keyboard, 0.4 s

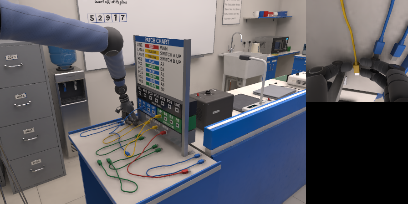R -152 657 1383, 22 97 10, -61 6 79, 16, tips 0 -22 159, 15 15 160, -15 18 160. Base. Camera 1464, -1 34 94, 100 2 0

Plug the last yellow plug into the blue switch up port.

> f1 x2 index 0 -5 0
